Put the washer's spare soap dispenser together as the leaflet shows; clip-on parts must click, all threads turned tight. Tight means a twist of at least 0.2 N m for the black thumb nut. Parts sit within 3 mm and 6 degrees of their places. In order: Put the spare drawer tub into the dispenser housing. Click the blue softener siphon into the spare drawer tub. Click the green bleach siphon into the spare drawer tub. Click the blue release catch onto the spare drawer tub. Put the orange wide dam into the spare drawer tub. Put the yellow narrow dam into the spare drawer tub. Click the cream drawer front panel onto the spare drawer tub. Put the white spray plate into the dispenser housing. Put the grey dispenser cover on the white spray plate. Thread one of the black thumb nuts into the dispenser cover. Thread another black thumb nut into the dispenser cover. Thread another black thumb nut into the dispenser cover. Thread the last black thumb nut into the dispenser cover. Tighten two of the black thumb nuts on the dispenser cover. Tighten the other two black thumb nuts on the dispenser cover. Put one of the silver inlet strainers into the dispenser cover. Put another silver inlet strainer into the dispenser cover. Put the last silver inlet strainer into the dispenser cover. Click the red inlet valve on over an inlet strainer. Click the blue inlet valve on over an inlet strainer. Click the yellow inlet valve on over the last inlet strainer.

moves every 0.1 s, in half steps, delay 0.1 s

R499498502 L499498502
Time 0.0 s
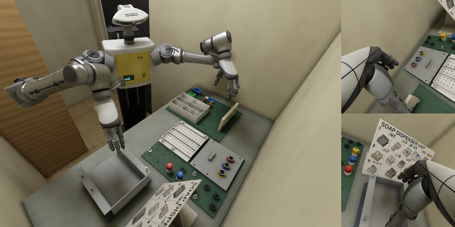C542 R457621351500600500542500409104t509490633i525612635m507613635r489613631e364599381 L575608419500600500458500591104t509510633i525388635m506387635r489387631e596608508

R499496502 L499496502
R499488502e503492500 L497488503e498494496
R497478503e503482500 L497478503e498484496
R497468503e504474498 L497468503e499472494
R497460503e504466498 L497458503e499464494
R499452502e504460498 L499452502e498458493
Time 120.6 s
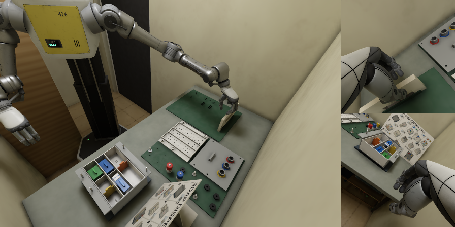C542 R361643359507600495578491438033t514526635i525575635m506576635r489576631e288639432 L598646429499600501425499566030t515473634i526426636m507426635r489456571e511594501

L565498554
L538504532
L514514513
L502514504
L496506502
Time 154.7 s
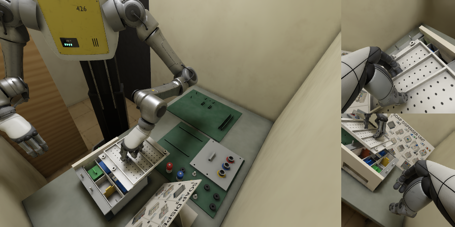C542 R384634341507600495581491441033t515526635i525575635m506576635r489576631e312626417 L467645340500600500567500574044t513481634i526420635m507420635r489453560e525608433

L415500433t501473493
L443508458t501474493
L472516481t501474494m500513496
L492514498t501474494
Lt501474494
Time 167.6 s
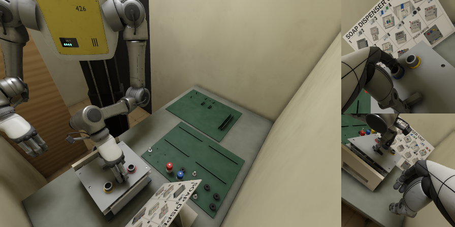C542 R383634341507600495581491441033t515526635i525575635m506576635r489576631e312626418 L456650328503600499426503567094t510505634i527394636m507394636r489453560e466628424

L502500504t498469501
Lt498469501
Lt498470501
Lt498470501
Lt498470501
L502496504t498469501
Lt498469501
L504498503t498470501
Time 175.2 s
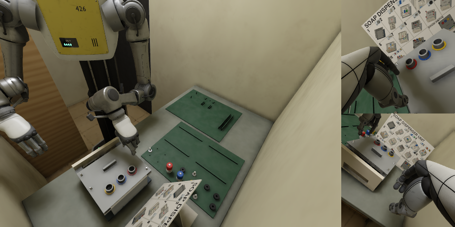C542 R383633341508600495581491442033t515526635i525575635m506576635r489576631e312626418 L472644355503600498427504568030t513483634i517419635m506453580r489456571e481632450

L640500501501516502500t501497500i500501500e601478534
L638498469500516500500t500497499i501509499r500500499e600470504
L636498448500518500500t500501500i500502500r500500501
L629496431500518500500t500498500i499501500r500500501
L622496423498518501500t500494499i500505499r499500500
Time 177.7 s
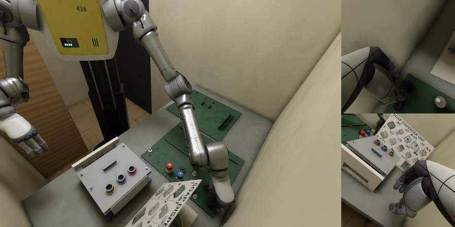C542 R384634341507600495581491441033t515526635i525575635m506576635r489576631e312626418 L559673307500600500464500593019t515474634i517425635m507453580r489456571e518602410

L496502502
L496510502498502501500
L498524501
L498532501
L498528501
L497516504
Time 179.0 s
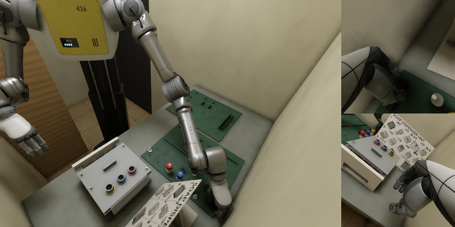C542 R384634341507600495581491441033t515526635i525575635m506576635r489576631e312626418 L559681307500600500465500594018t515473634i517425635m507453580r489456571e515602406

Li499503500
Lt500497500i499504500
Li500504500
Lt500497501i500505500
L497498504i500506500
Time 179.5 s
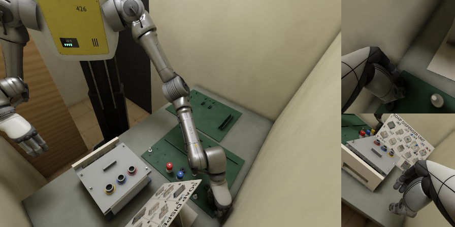C542 R384634341507600495581491441033t515526635i525575635m506576635r489576631e312626418 L559681307500600499465500594012t515468634i516426636m507453580r489456571e515602406

L497488504t500497500i500507499
L496472505t500499499i500504499
L490434510t501491498i501508498m500500499r500500499
L476400522t501484495i502513496m500500497r500500497
L445380546t502481494i503518494m500500496e540516590
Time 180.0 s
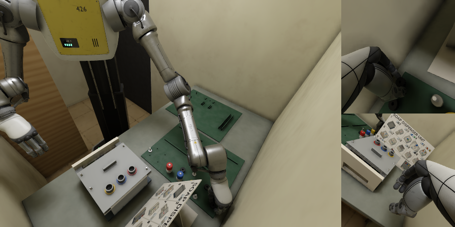C542 R384634341507600495581491442033t515526635i525575635m506576635r489576631e312626418 L558672308500600500465500593010t516467634i516430636m507453580r489456571e520605415

L415378570t502482494r500500497
L391400583503502501500t502483495m500500497r500500497
L376426586503506501500t502483495m500500497r500500497
L370458583503514501500t502483495m500500497r500499497
L365484579504522503500t502482495m500500497r500499497
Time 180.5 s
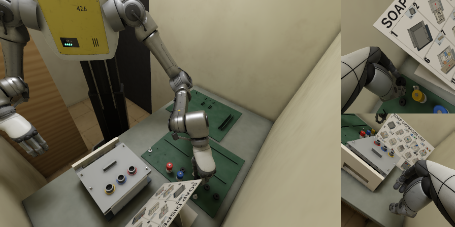C542 R384634341507600495581491441033t515526635i525575635m506576635r489576631e312626418 L532646327501600499467502594009t516466634i516430635m507453574r489456566e522612440

L362498569504532503500t502482494m500500497r500499497
L357500560502538504500t502482494m500500497r500499497
L352500547502540504500t502482494m500500497
L346500532502540504500t502483495m500499498r500499498
L346500510501540502500t502483495i503517495m500499498r500499499
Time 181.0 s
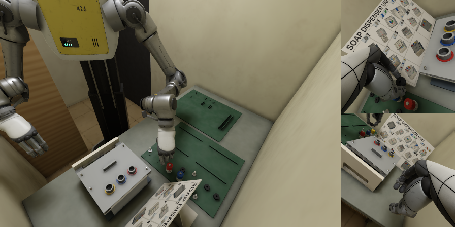C542 R384634341507600495581491441033t515526635i525575635m506576635r489576631e312626417 L495646342501600499496501600008t516466634i516430635m507453569r489454561e516618450

L346500489503540501500t502483495m500499499
L350498464503540501500t501482494m500499499
L358498441502540504500t502482495i502517495
L369498419500540504500t502482495
L382498405499540503500t502483495
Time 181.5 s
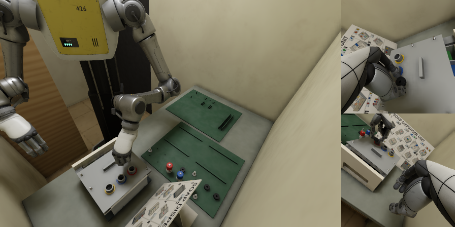C542 R383634341507600495581491441033t515526635i525575635m506576635r489576631e312626417 L457646334500600501531499595009t516466634i517430636m507451568r489454560e505620428

L401498404498536501500t502483494
L424500412498530501500t502483494
L453508439499522503500t502483495
L475514468499512503500t502483495
L491510489t502483495
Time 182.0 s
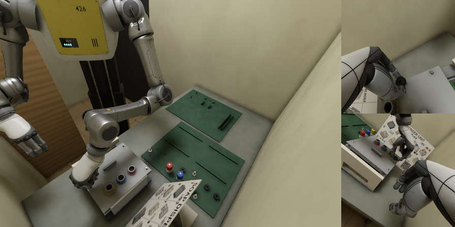C542 R383634341507600495581491441033t515526635i525575635m506576635r489576631e312626418 L437648313500600502555498583009t516466634i516430636m507451567r489454560e496613406

Lt502483495
Lt502483495
L501500502498500501500t502483495
Lt502483495
Lt502483495
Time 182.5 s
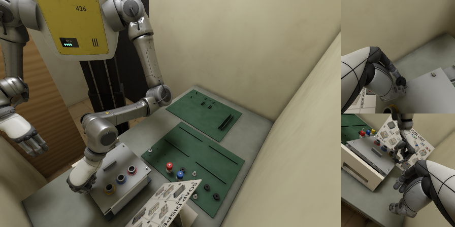C542 R383634341507600495581491441033t515526635i525575635m506576635r489576631e312626418 L436649312500600501556500583009t516466634i516430636m507451567r489454560e496613406

Lt502483495
Lt502483495
Lt502483495
L502498504t502483495
Lt502483495
L502498504t502483495
Lt502483495
Lt502483495
Lt502483495
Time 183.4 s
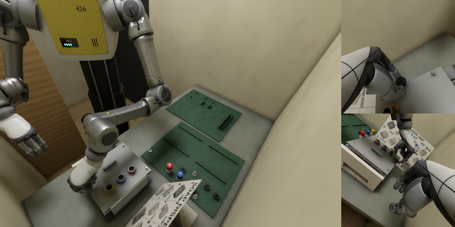C542 R383634341507600495581491441033t515526635i525575635m506576635r489576631e312626418 L437649312500600501556500583009t516466634i516430636m507451567r489454560e496613406

L504500503502500499500t502483495
L505504504t502483495
L504508503t502483495
L501510502t502483495
L499510503t502483495
L499510503t502483495
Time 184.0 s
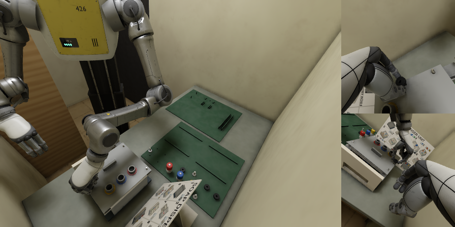C542 R383634341507600495581491441033t515526635i525575635m506576635r489576631e312626418 L437651312500600502556499583009t516466634i516430636m507451567r489454560e496614406

L501510502t502483495
L501506502t502483494
L501502502t502483495
Lt501485495i502516495
Lt502483495i503517495
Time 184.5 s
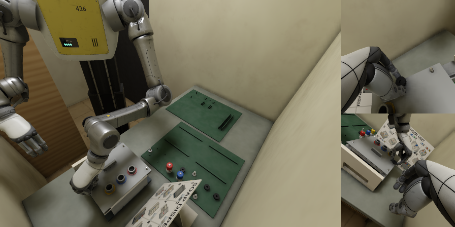C542 R383634341507600495581491441033t515526635i525575635m506576635r489576631e312626418 L437653312500600501556499583010t516467634i516429636m507451567r489454560e496614407

Lt502483495
Lt501491498i501509498
Lt500499500i499500500
Lt500501500i499499500
hold
L501494502i500499500
L501480502t500501500
L508462507t499505500i500495500m500500501
L519446514500496500500t499507500m500500502r500502505
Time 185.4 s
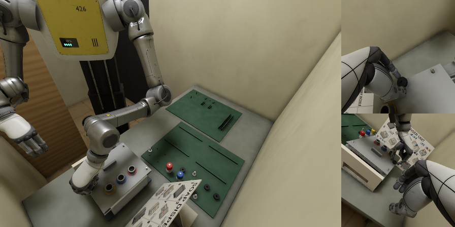C542 R383634341507600495581491441033t515526635i525575635m506576635r489576631e312626418 L438649312500600501556499583014t515469634i516426636m507451568r489454560e497613406

L541450530500488500500t499505500i500498500m500502508r500503507
L573472546500480500500m500502508r500502507
L603490558500474500500m500501508r500501505
L622496560500470500500m500500505r500500504
L634500556502468499500
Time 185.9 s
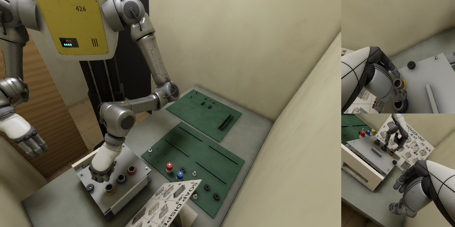C542 R383634341507600495581491442033t515526635i525575635m506576635r489576631e312626418 L458642324500600500539500592020t514474634i516424636m507454578r489457570e509615421

L636502548502468499500
L639500537499468498500m500499501
L641500527499468498500
L641500520502468499500
L643500510502468499500
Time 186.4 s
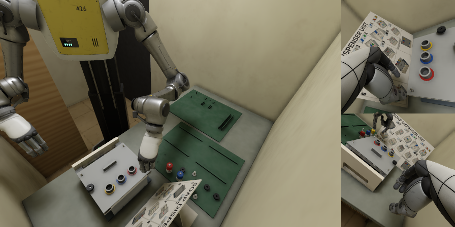C542 R384634341507600495581491441033t515526635i525575635m506576635r489576631e312626418 L495643333499600500511500599020t514474634i516424636m507453580r489456571e522612440

L641500500499468498500
L641504491499468498500
L641518482499472498500
L639542474499476498500
L636568466499484498500
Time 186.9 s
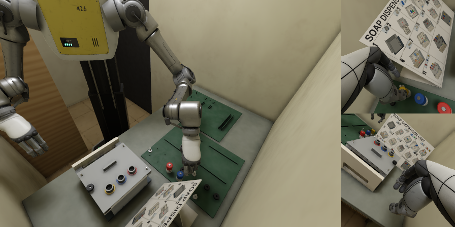C542 R384634341507600495581491441033t515526635i525575635m506576635r489576631e312626418 L533648329499600501485499599020t514474634i516424636m507453580r489456571e529607441

L634592458498492496500
L623596457498496496500
L606590460
L575568470
L543540483
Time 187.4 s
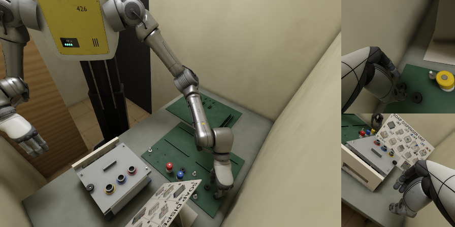C542 R384634341507600495581491441033t515526635i525575635m506576635r489576631e312626418 L563671319498600501481499598020t514474634i516424636m507453580r489456571e528601423

L517516493
hold
hold
hold
hold
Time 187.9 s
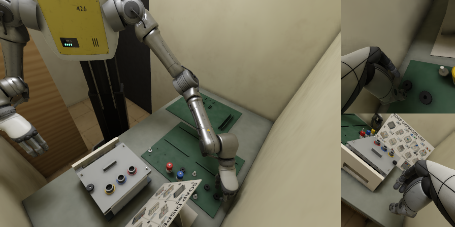C542 R384634341507600495581491441033t515526635i525575635m506576635r489576631e312626418 L566673318500600500481500598020t514474634i516424636m507453580r489456571e527600420

hold
hold
L494496501
hold
hold
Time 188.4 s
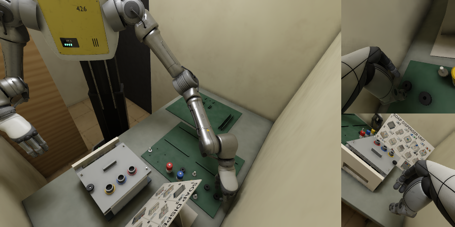C542 R384634341507600495581491441033t515526635i525575635m506576635r489576631e312626418 L565673318500600500481500598020t514474634i516424636m507453580r489456571e527601420

hold
L497502499
L497510499
L496524502
L496534502
L496530502
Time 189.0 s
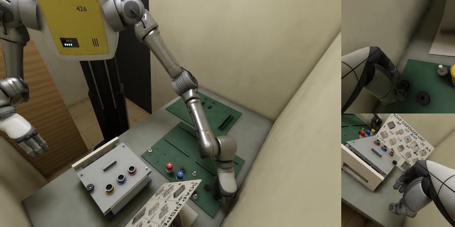C542 R384634341507600495581491441033t515526635i525575635m506576635r489576631e312626418 L565678317500600500481500598020t514474634i516424636m507453580r489456571e525601417

L498516501501500497500
L499504503
hold
hold
L499500503500500500500
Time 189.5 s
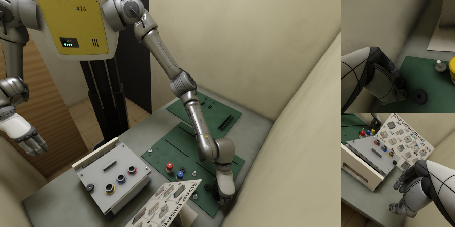C542 R384634341507600495581491441033t515526635i525575635m506576635r489576631e312626418 L565681317501600500481500598020t514474634i516424636m507453580r489456571e523601415

Li500501499
hold
Lt500498500i500504500
Lt501494500
Li500505500
Lt501495500i500507500
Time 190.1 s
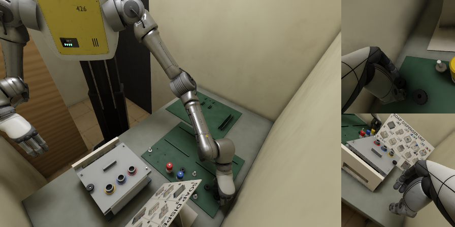C542 R384634341507600495581491441033t515526635i525575635m506576635r489576631e312626418 L565681317500600500481500598015t515471634i516425636m507453580r489456571e523601415

Lt501496500
Lt501496500i501508499
L498498505t500500499i501510499
L497490504t500495498i501510497
L496474505t501487496i502514496m500500496r500500497
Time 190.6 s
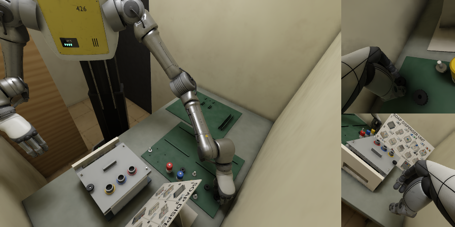C542 R384634341507600495581491441033t515526635i525575635m506576635r489576631e312626418 L565681317500600500481500598011t515469634i516431636m507453580r489456571e524601416

L489440506t503478494i503516495
L475408514t502479494r500500497
L445390528t502481494i502517494m500500497r500500497
L413384541t502482495i502518494m500500497r500500497
L387396551t502483495m500500497r500499497
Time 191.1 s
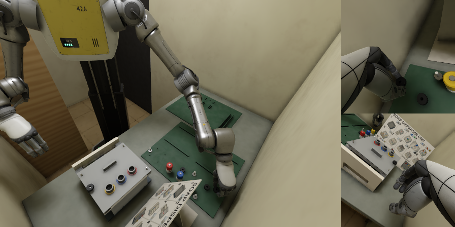C542 R384634341507600495581491441033t515526635i525575635m506576635r489576631e312626418 L558661321501600500481500598009t516467634i516431636m507452575r489456566e530603433

L370416554501502502500t502483495m500500497r500499497
L362450553502508504500t502482494m500500497r500499497
L360478548502514504500t502482494m500500497r500499497
L357494542502520504500t502482494m500500497
L357498538503526501500t502483494m500499497r500499498
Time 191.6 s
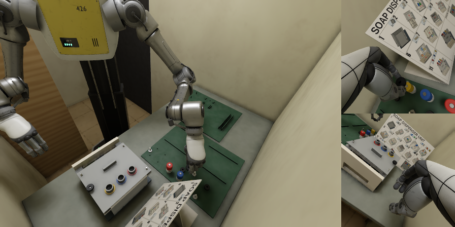C542 R384634341507600495581491441033t515526635i525575635m506576635r489576631e312626417 L523646334501600499487501599009t516467634i516431636m507452570r489455561e526610447

L355500532503528501500t502483495r500499499
L353500524502530504500t502483495
L351498516502530504500t502482495
L352498509501530502500t502482494
L350498498501530502500t502482494
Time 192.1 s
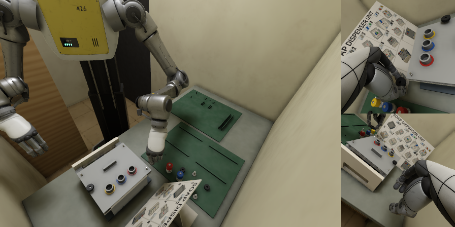C542 R384634341507600495581491441033t515526635i525575635m506576635r489576631e312626417 L486646340501600500512500599009t516467634i516431636m507451568r489454560e517617445

L351500491501530502500t502482494
L355498482501530502500t502483495
L358498473501530502500
L361498463501530502500
L364498456500530500500t502482495
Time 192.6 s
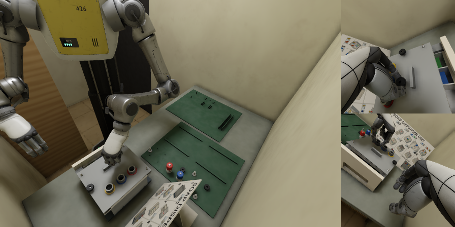C542 R383634341507600495581491441033t515526635i525575635m506576635r489576631e312626417 L447646336501600501539499592009t516467634i516431636m507451568r489454560e502621426

L383498453500526500500t502482494
L405502456498522501500t502482494
L439510472499514503500
L470516487499506503500t502483495
L493510495499502503500
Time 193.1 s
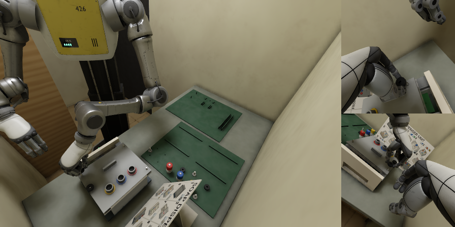C542 R383634341507600495581491441033t515526635i525575635m506576635r489576631e312626418 L423648325502600501555498583009t516467634i516431636m507451568r489454560e490618411

L500504500
hold
Lt502482494
hold
hold
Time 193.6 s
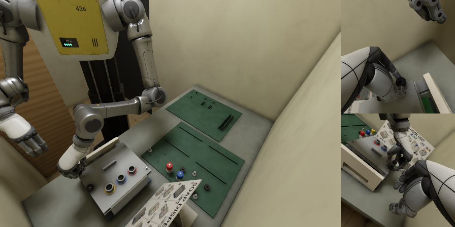C542 R383634341507600495581491441033t515526635i525575635m506576635r489576631e312626418 L422649324501600501556499583009t516467634i516431636m507451568r489454560e489619411

L504498503t502483495
L505498504
hold
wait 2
L502500504
L504504503
